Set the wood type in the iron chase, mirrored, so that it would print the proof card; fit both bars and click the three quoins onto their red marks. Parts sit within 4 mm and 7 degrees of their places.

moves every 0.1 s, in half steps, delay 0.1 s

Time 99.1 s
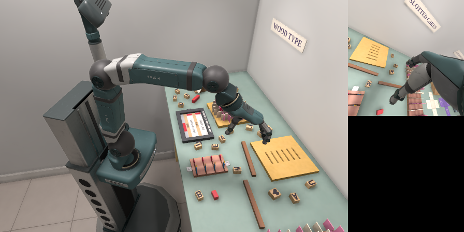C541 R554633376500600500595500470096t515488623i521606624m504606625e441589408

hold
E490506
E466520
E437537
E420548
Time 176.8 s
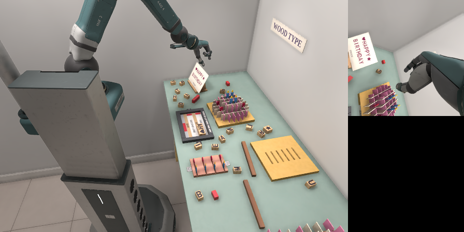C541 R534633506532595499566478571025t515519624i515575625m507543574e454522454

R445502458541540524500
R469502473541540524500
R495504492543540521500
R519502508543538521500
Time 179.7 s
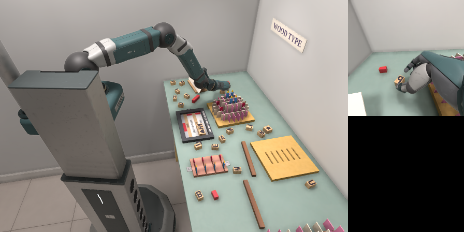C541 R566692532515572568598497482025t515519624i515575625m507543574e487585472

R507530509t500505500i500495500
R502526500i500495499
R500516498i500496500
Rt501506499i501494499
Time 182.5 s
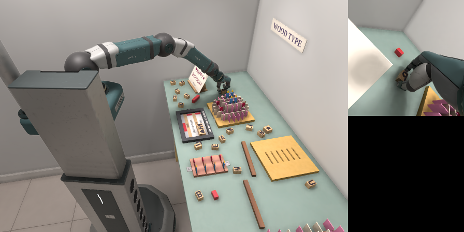C541 R568699535500600508588496547017t515524625i515570626m507543572e486595475

Rt500502499i501497499
Rt500508498i501492498
Rt501514496i502486496m500500498
Rt501518495i502483495m500500497
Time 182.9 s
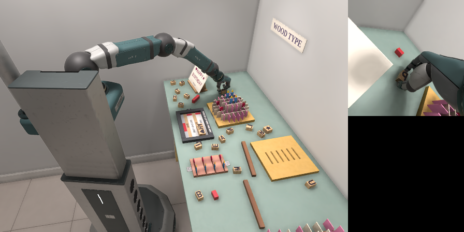C541 R568699535500600508588496548016t515525624i516568625m507543572e486595475

R500496500m500500497
R500482500i502483495m500500497
R500464498m500500497
R499448494t502517496m500500497
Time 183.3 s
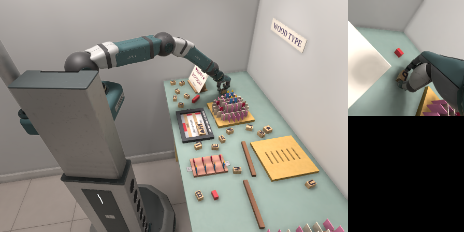C541 R568698535500600508588496547014t514527624i515568625m507543568e486594475

R497444492
R497462494m500501498
hold
hold
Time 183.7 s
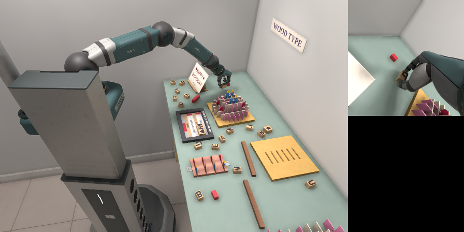C541 R568688534500600508588496547014t514527624i515568625m507543565e485583474

Rm500501498
R500496500
R498484498
R497466492500502500500
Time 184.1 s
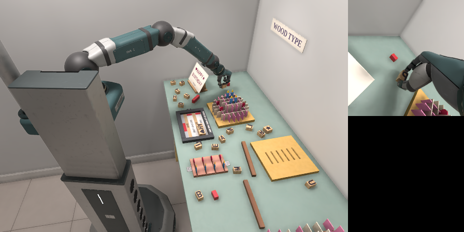C541 R568687534500600508588496547015t514527624i515568625m507545563e485583474

R491442475502504500500
R483426454500506500500
R472430429500508500500
R464446409500512502500
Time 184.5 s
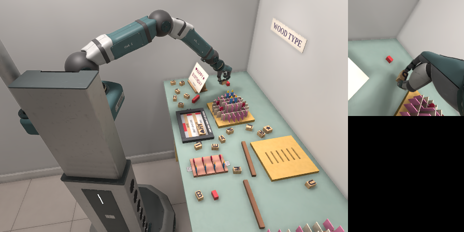C541 R566677529501600509589496545015t514527624i515568625m507545562e484569472

R457464402500512502500
R455476398500514502500
R448486397500514502500
R444492397500514502500
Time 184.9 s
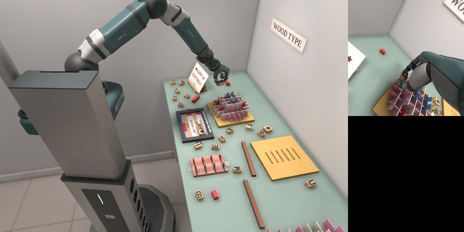C541 R557668509501600510593495537015t514527624i515568625m507545562e480551463

R441500400500514502500
R439504402500514502500
R435512405500514502500
R431518407502514502500
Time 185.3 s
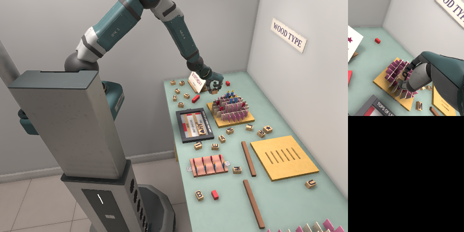C541 R544667488501599511596496527015t514527624i515568625m507545562e476540454

R430532413502514502500
R433546421500514502500
R445566436500512502500
R459576454500508500500
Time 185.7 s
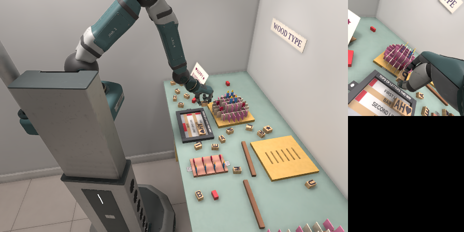C541 R531672472502599512598496518015t514527624i515568625m507545562e477538448

R475566475500504500500
R491546489
R498524496
hold
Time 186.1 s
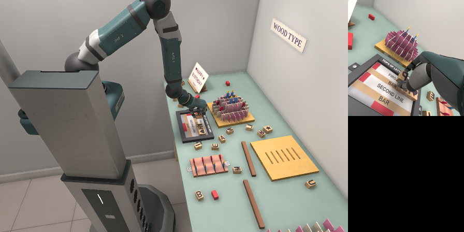C541 R524687464502599512599496513015t514527624i515568625m507545562e485549448

R500500498
hold
R500500500
R502506500496496502500
R502514500494494503500
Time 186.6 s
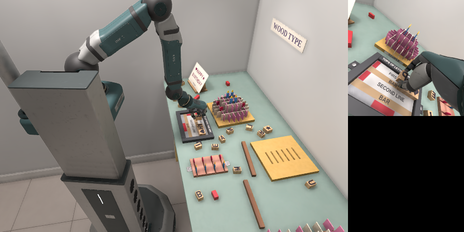C541 R524688464503599512599496513015t514527624i515568625m507545562e485550448

R502524500494494501500
R502532500496496500500
R502532498
R502526498
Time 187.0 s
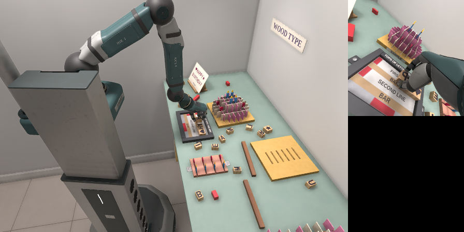C541 R524693464501600508599498517015t514527624i515568625m507545562e488553448

R500518498
R500514498t503517495
R500508498
R500504496500502500500
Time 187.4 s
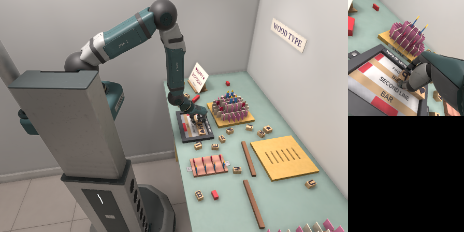C541 R524697463501600508599498517015t515527624i515568625m507545562e490558449

R500502496
hold
hold
Rt501513497i502487497
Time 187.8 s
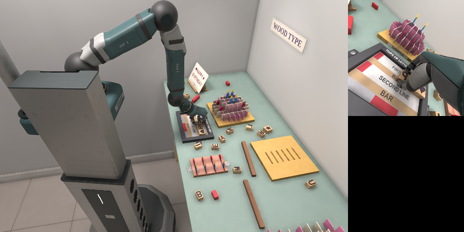C541 R524698463501600508599498516015t516527624i515568625m507545562e490558448

Rt500504499i500496499
Rt500499500i500501500
Rt500497500i500503500
Rt500497500i500503500
hold
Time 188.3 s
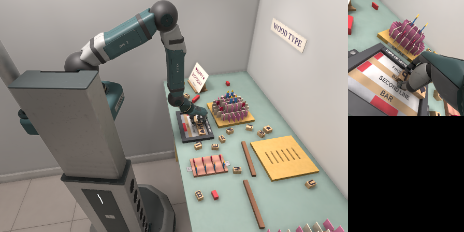C541 R524698463501600508599498516018t515525624i515570625m507545562e490558448

Rt500497500m500499503
Rm500499507
R500498500i500501500m500498507
R500486500m500499507
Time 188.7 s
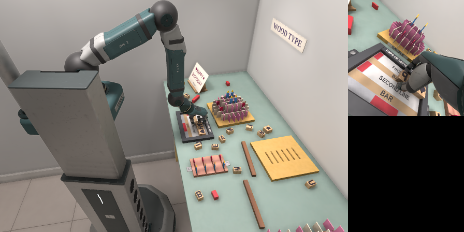C541 R524698463501600508599498516022t515521624i515572625m507544567e490558448

R501472508500498500500m500500505
R508464537500492500500
R512466569502488500500
R512474591502484500500m499500501
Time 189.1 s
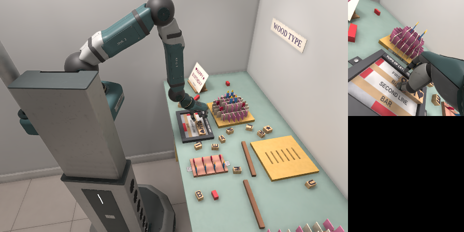C541 R525692468501600508598498520022t515521624i515573625m507543573e487554450

R511482601504482500500t500498500i500502500
R506486606504482502500
R500490607504484502500
R494494607504484500500
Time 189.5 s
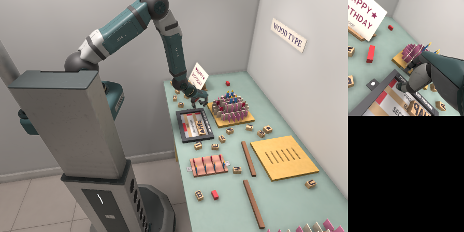C541 R527688489499599510595498532025t515520624i515575625m506543574e482552460

R488496608504482500500
R484496606504484500500
R480496607504484502500
R475498605504484502500
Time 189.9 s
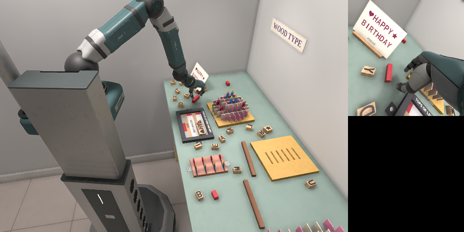C541 R525687509498599512591497542025t515519624i515575625m506543574e478554470

R471498604504484500500
R465498602504484500500
R461498601502484502500
R458500597502484502500
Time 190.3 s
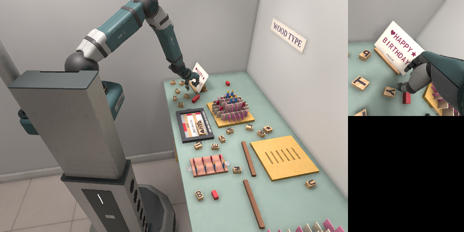C541 R519687533495599514584496554025t515519624i515575625m506543574e472557480

R454500598504486502500
R452504592504486502500
R453508584502486502500
R464512560502490500500
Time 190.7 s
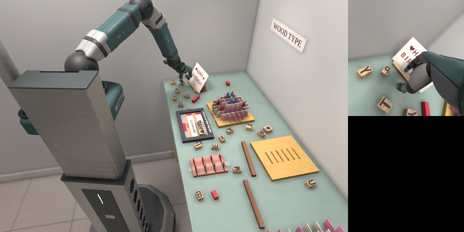C541 R509687553492599515578496563025t515519624i515575625m506543574e466561489

R478514537502494500500
R488510515
R494504505
hold
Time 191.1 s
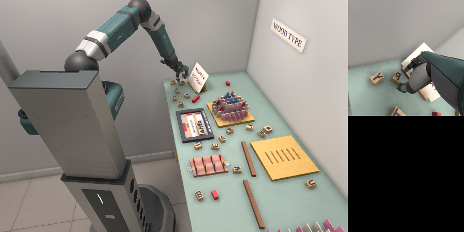C541 R505690560491598515575496566025t515519624i515575625m506543574e463565493

hold
R501504508
R502510514502500500500
R500520518
R502528518500498500500
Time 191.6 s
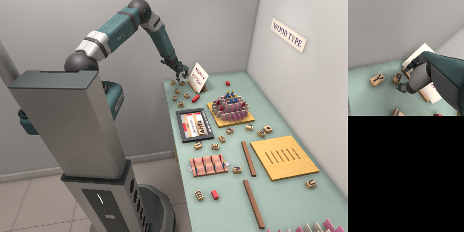C541 R505691561491598516575496566025t515519624i515575625m506543574e463567493

R501530512
R500530504t500506500i500495500
R500524500t500511500i500489500
R500514500t500504500i500494500
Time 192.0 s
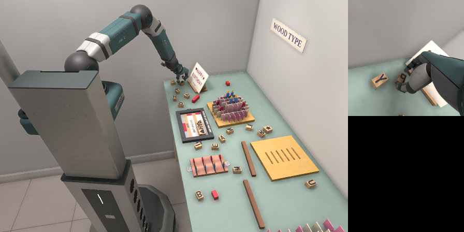C541 R505696564491598516575496566025t515519624i515575625m506543574e463573495

R500506500t500504499i500496499
R500502500t501510497i502490497m501500497
Rt501518495i502484495
R500498500i502485496m500500497
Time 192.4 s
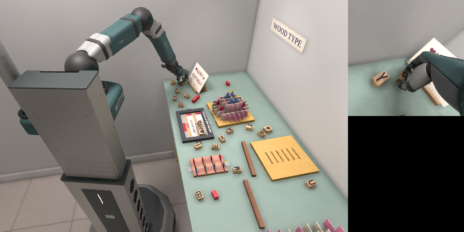C541 R505699564491598516575496566016t515525624i515569625m506543574e463575496

R502486498i502484496m500500497
R503474494t502517496m500500497
R515464472500504500500m500500497
R527458451500510500500
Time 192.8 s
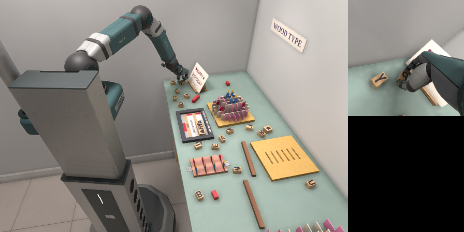C541 R506696563492598516575496566014t515527624i516568625m506543569e463572495

R535464432500512500500m500500497
R538474423500512500500
R531484434498512500500
R523490451498508500500m500501498
